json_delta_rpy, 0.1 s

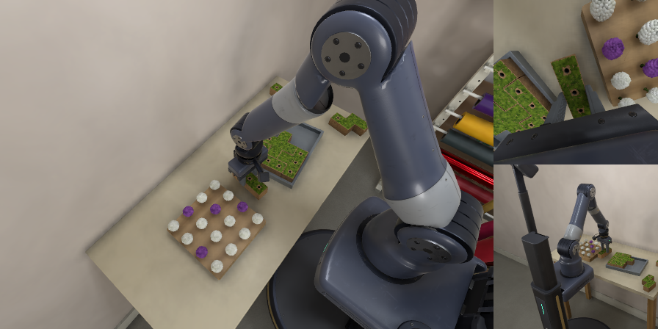R 469 36 65, 0 1 -100, 13 99 1, 38. Base. Camera 228 332 770, 33 -40 -86, -78 -63 -1

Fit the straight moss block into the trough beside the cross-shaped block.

{"arm": {"position": {"x": 3.9, "y": -17.9, "z": 10.9}, "rotation": {"roll": 0.0, "pitch": 0.0, "yaw": -5.5}, "grip": 0.25}}
